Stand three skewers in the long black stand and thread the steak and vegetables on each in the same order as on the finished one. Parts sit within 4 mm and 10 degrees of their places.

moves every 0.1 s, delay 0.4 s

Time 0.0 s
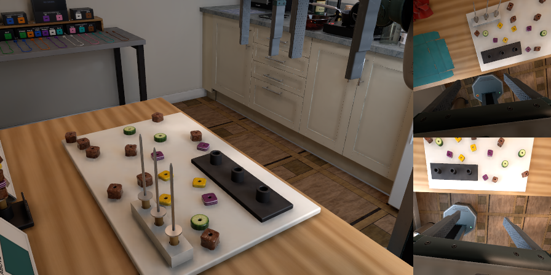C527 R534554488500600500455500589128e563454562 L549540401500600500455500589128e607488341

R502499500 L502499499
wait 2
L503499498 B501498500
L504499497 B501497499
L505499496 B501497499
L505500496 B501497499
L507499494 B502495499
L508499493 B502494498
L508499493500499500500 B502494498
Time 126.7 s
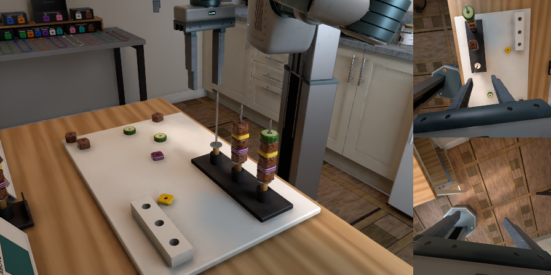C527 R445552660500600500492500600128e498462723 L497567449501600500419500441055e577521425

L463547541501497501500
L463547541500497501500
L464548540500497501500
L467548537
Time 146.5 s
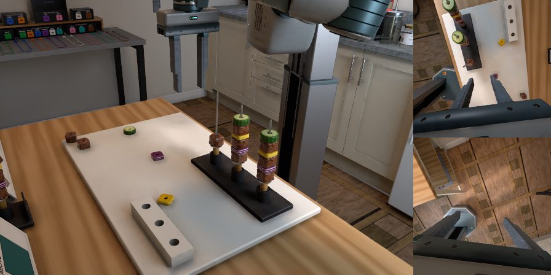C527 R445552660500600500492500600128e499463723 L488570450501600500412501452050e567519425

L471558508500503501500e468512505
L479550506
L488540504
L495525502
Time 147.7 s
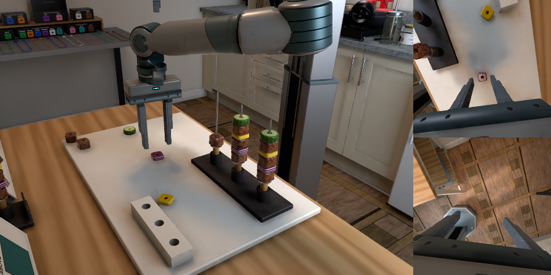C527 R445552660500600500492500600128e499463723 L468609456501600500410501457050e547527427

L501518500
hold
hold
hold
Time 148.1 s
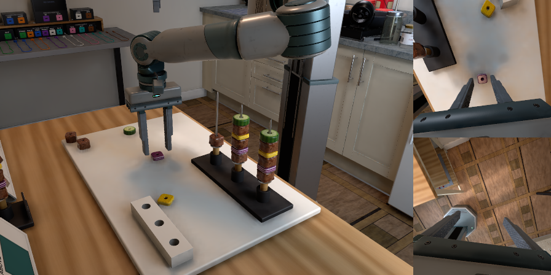C527 R445552660500600500492500600128e499463723 L468614456501600500410501457050e547529428

hold
L501499501500500500479
hold
hold
hold
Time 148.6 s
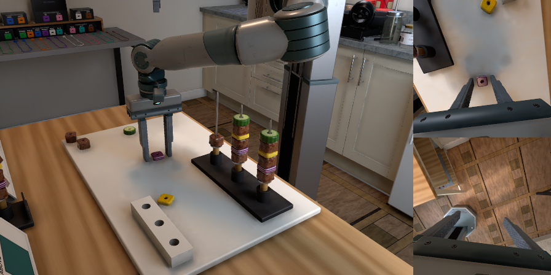C527 R445552660500600500492500600128e499463723 L468618455501600500410501457050e546531428

L502492500
L504479500
L509462498500499501500
L517447496500498501500
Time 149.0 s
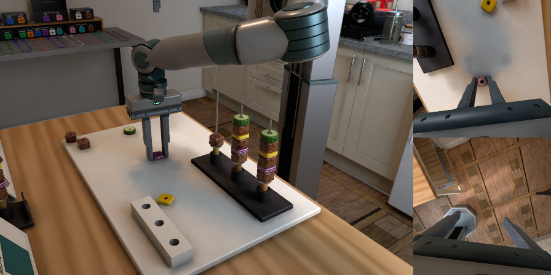C527 R445552660500600500492500600128e499463723 L468618456501600500410501457030e546531428

L525437494500497500500
L530433493500496500500
L532431493500495499500
L533432493500495499500e530484497
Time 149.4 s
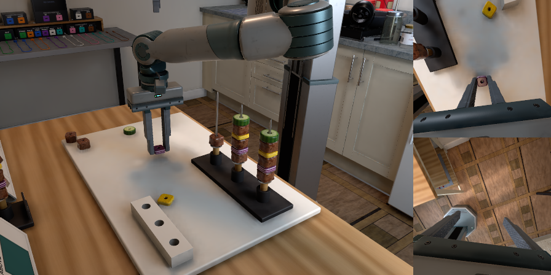C527 R445552660500600500492500600128e499463723 L469611455500600500410500457030e548529427

L534432493500495499500e529484498
L536433492500496499500
L542441490500496499500
L551454488500496499500
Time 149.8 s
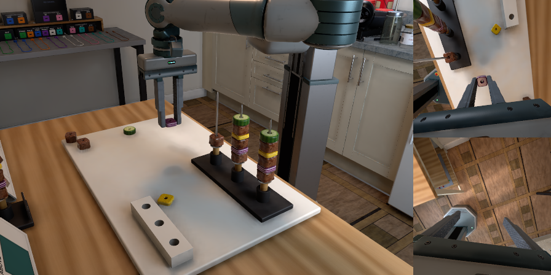C527 R445552660500600500492500600128e499463723 L477593453500600500411500454030e558524425

L554471487500496499500
L550486488
L537495492500498499500
L522499496
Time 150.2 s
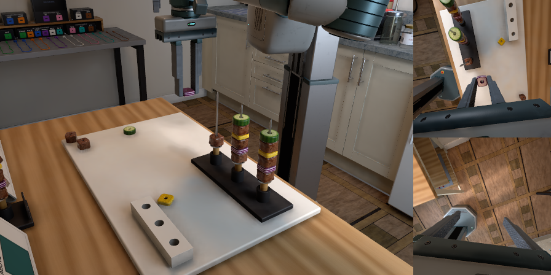C527 R445552660500600500492500600128e499462723 L490569450500600500414500449030e569520425

hold
hold
hold
hold
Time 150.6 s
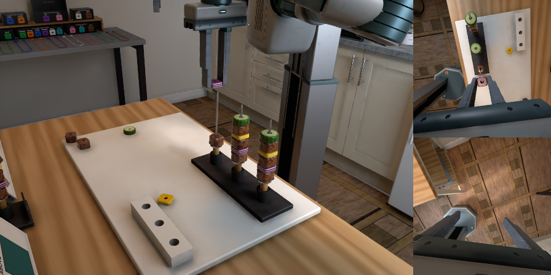C527 R445552660500600500492500600128e499462723 L505564446500600500416500446030e583522425

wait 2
L500505500
L500512500
L500520501
L501527501
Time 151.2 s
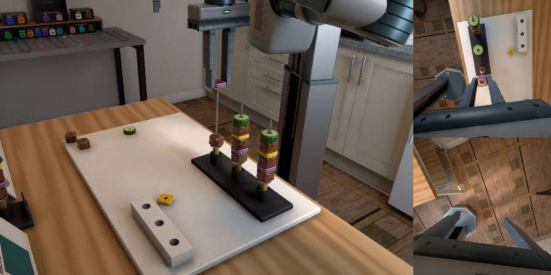C527 R445552660500600500492500600128e498462723 L507564446501600500416501446030e585522426

L501539501
L502550501
L501556501
L501556501
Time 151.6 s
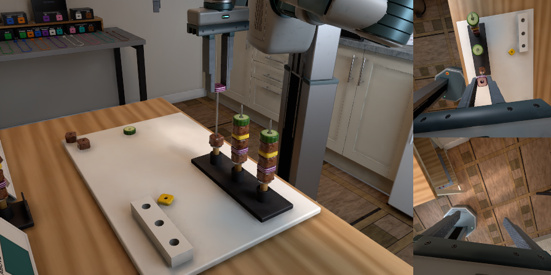C527 R445552660500600500492500600128e498462723 L506568446501600500416501446030e585523426

L501546500
L501533501
L501518501
L501507501
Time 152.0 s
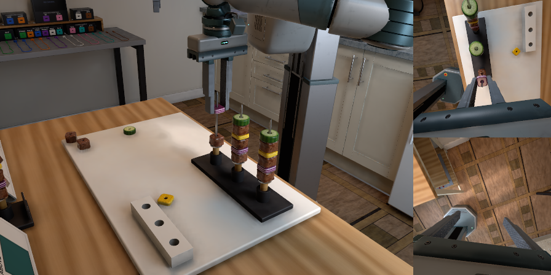C527 R445552660500600500492500600128e498462723 L506582446501600500416501446030e588524426

hold
hold
hold
L501498501500500501519
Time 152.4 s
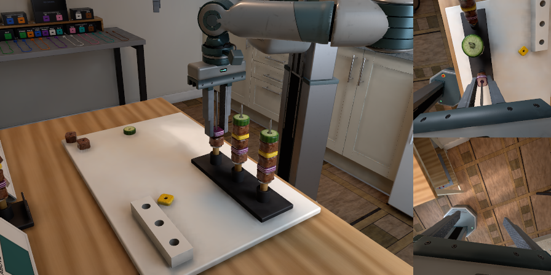C527 R445552660500600500492500600128e498462723 L506595446501600500416501446030e588526426

L501495501
L501486501
L501473501
L500456501500499500500
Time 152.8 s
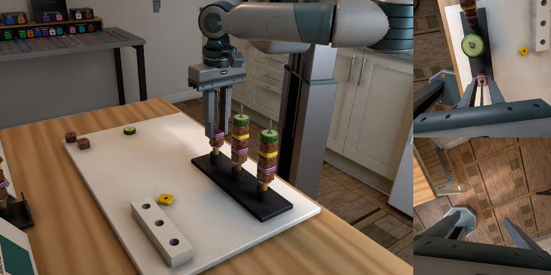C527 R445552660500600500492500600128e498462723 L506596446501600500416501446030e589526426

L500443501
L497434502
L492433503
L479442506500499499500
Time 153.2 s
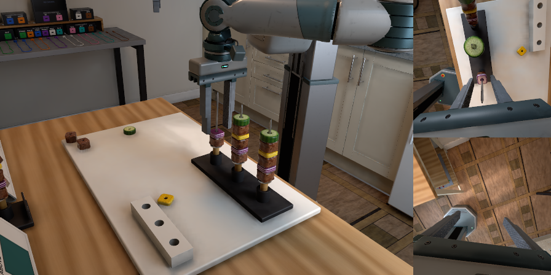C527 R445552660500600500492500600128e498462723 L506591446500600500416500446049e589525426

L463457510e450483497
L449481514e441481498
L441502516499499500500e440485500
L439517516499499500500e440489503
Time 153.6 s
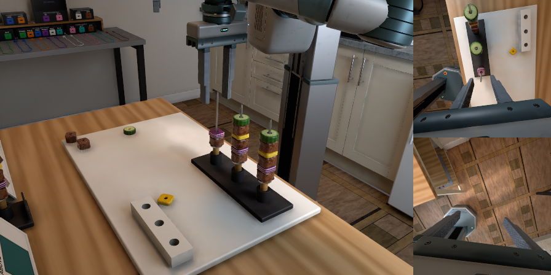C527 R445552660500600500492500600128e498462723 L505571446500600500417500445049e586523426

L439526516e441495505
L439530516500499501500
L439532516500498501500
L439533516
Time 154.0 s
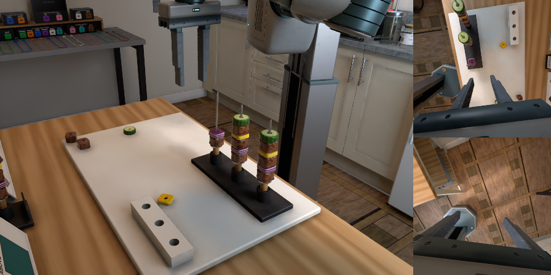C527 R445552660500600500492500600128e498463723 L489565450501600500417501444049e569518425

L439533516
L440534516500499501500
L440534516
L440534516
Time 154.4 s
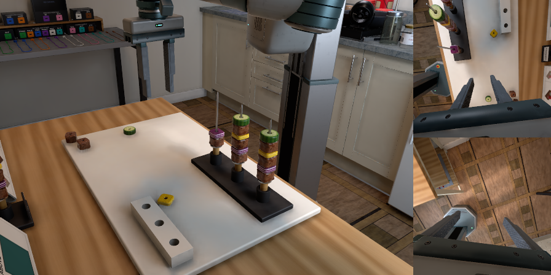C527 R445552660500600500492500600128e499462723 L469574455501600500418501443049e550517427

L440533516500499501500e443511527
L440533516e442511531
L440534515
L441536515499499502500
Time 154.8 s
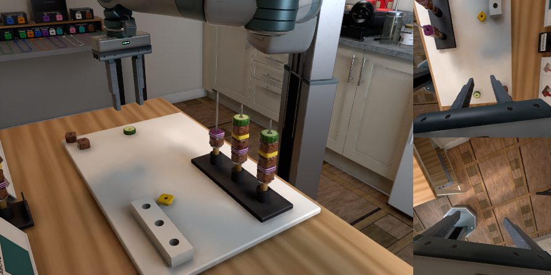C527 R445552660500600500492500600128e499462723 L449585460502600501419502442049e531520432

L445537514
L459536510
L474532506
L488522502
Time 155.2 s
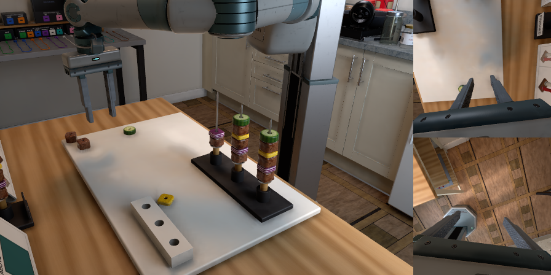C527 R445552660500600500492500600128e499463723 L429596465502600501419502441049e513523442

hold
hold
hold
L501500500500499500500
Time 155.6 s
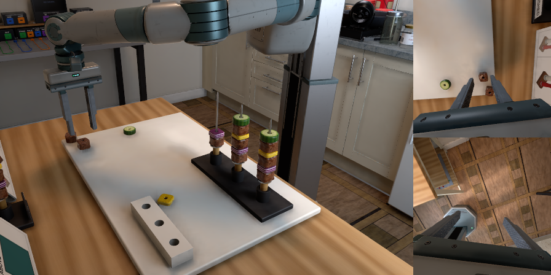C527 R445552660500600500492500600128e499463723 L416607469501600500420501440049e499529452

hold
hold
L501499500500500500500
L502502500
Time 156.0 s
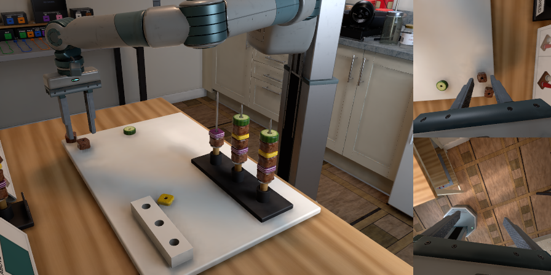C527 R445552660500600500492500600128e499463723 L415609469500600500420500440049e499531453

L502509500
L502516500
L501519500
L501516500
hold
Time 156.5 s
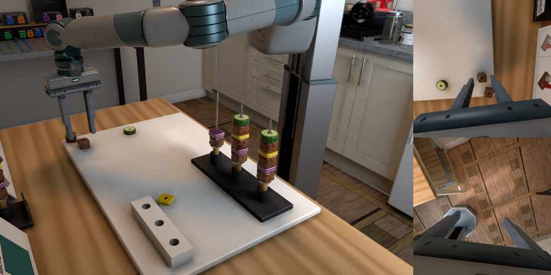C527 R445552660500600500492500600128e499463723 L415609469500600500420500440049e498531453

hold
hold
hold
hold
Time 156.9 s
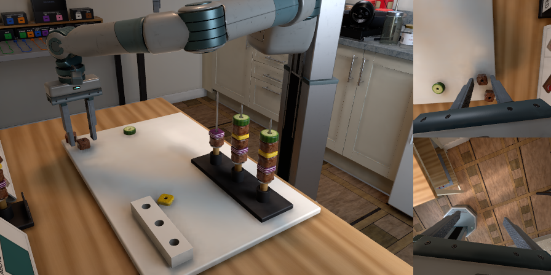C527 R445552660500600500492500600128e499463723 L415615469501600500420501440049e498534454

hold
L502500500
hold
hold
L501499499
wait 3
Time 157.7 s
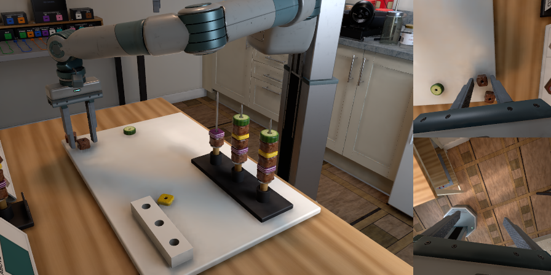C527 R445552660500600500492500600128e499463723 L415616469500600500420500440049e498534454

L501499500500500500478
hold
hold
hold
L504492500
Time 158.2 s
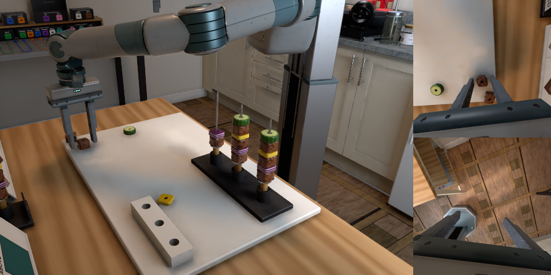C527 R445552660500600500492500600128e499463723 L415616468500600500420500440049e498534454

L508481499
L520469496
L537461491500501500500
L552459488
L561459485
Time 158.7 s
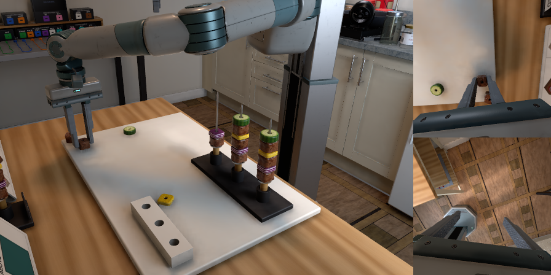C527 R445552660500600500492500600128e499463723 L415615469501600500420501440030e498534453

L564461484501501500500
L565462484501502500500e556483469
L566462484e558484472
L566462485e558483476
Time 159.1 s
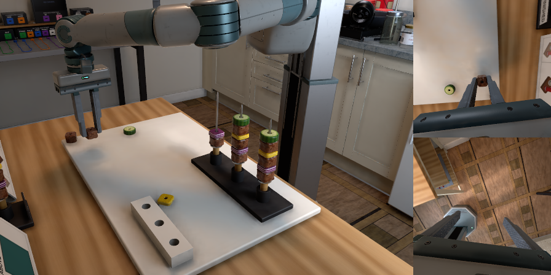C527 R445552660500600500492500600128e499463723 L424605466500600500420500440030e507528446

L567462485500501499500e559487479
L567463485500502499500
L566462484
L566462484
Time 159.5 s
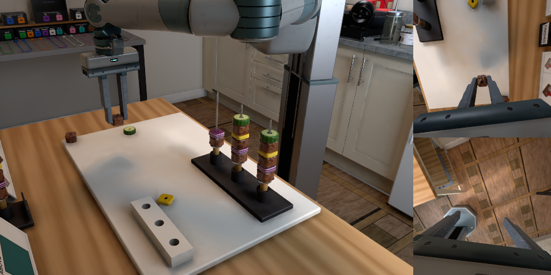C527 R445552660500600500492500600128e499463723 L445593461499600500419499442030e526523434

L566462484501501499500
L566463485
L567464485500502499500
L567465484
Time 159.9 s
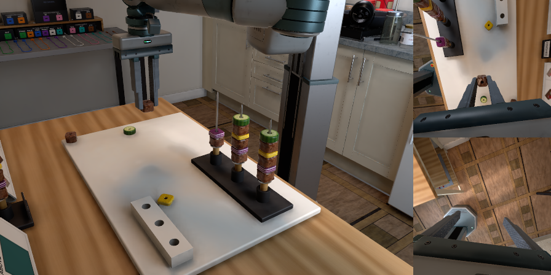C527 R445552660500600500492500600128e499463723 L466581456499600500418499443030e547519428

L562472485
L553482488
L538492492
L522497496
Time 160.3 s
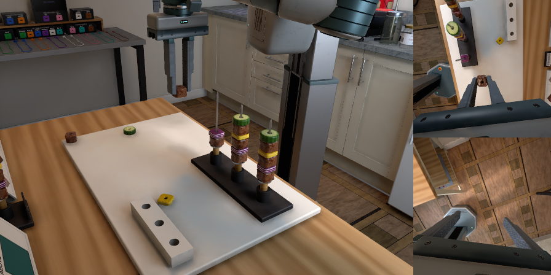C527 R445552660500600500492500600128e499463723 L484570451499600500417499444030e567519425

L510499499
L504499500500501499500
hold
hold
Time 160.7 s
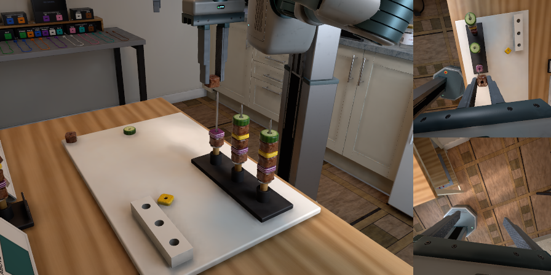C527 R445552660500600500492500600128e499463723 L504562446499600500417499445030e583522425

hold
L501505501
L500511501
L500518501
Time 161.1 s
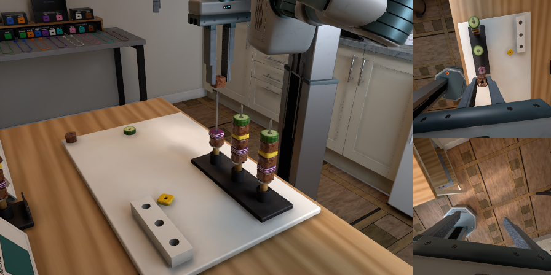C527 R445552660500600500492500600128e499463723 L507562445500600500416500446030e585522426

L501524501
L501534501
L501544501
L501551501
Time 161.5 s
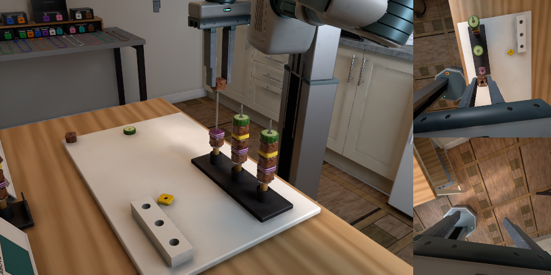C527 R445552660500600500492500600128e499463723 L507564445500600500416500446030e585522426

L501551501
L501542501
L502529501
L502516501
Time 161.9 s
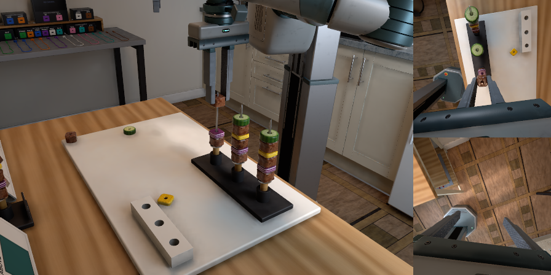C527 R445552660500600500492500600128e499463723 L507576445501600500416500446030e587524426

hold
hold
hold
hold
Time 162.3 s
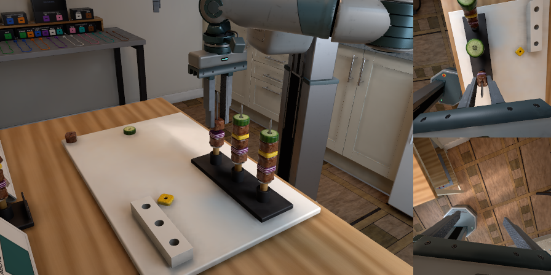C527 R445552660500600500492500600128e499463723 L507589445501600500416500446030e589525426

hold
hold
L500498501
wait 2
L500498501500500500520
L500496501
L501486501
L501473501500501500500
L501455500500506500500
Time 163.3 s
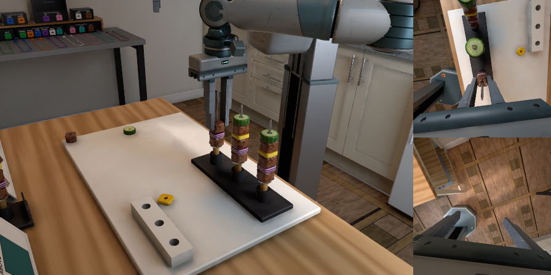C527 R445552660500600500492500600128e499463723 L507590446500600500416500446030e589526426

L500441499500512500500
L496434494500518500500
L491439488500521500500
L482468477500522500500
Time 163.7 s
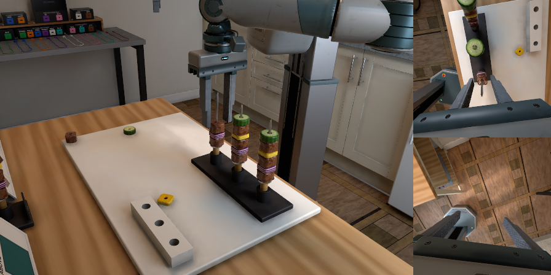C527 R445552660500600500492500600128e499463723 L506587446500600500416500446050e589525426

L475502466500522499500e479495499
L471531460500522499500e481499499
L470545457499522500500e481501499
L470551458499522500500e480502500
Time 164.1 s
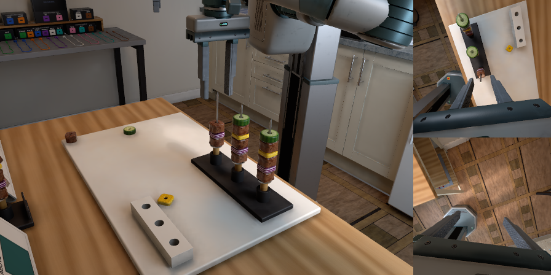C527 R445552660500600500492500600128e499463723 L505568444500600500408500460050e585523426

L471553459499522501500
L471553460499522501500
L471554460499522501500
L472555461499522501500
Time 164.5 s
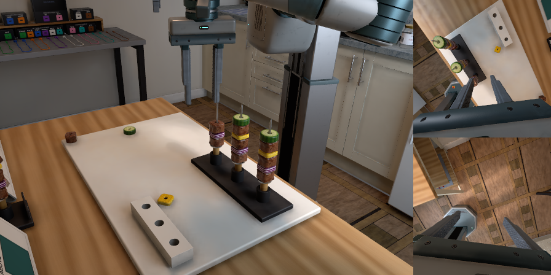C527 R445552660500600500492500600128e498462723 L496572432501600501401501484050e579522425

L474554464499521501500
L481549473498516501500
L488540483498510501500
L495526492
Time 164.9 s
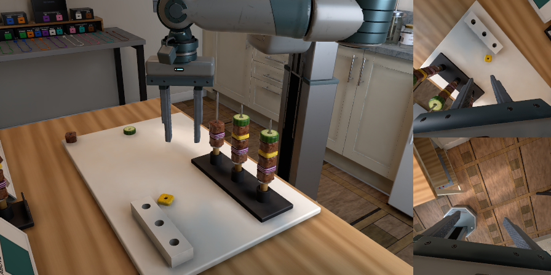C527 R445552660500600500492500600128e499463723 L486589419501600501400501509050e571523425

L499513497
hold
hold
hold
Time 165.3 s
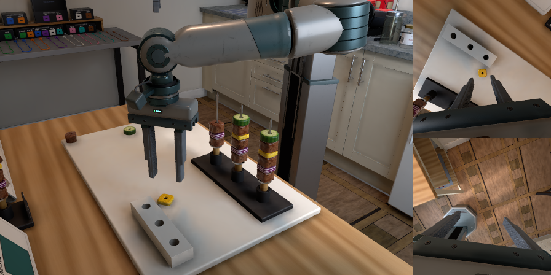C527 R445552660500600500492500600128e499463723 L479605410501600501404501528050e562526425

hold
L501508500
L501517500
L501525501
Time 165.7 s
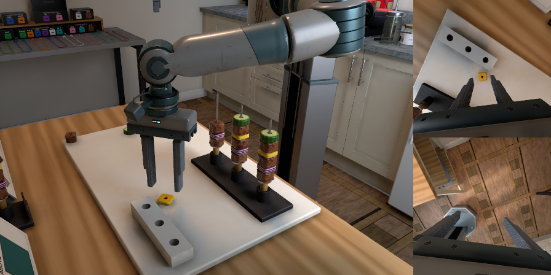C527 R445552660500600500492500600128e499463723 L478609409500600500404500529050e561527425

L500525501
L500518501
hold
hold
hold
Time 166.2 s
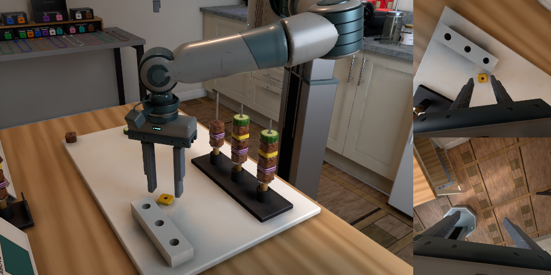C527 R445552660500600500492500600128e499463723 L478613408500600500404500529050e560529425

hold
L501499501500500500479
hold
hold
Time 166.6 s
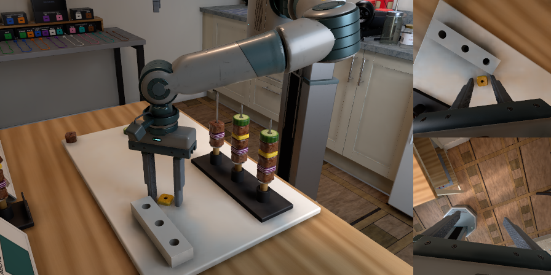C527 R445552660500600500492500600128e499463723 L478618408500600500404500529050e560530425

hold
L501492502
L503481503
L507466509500495500500
L513454517500488500500
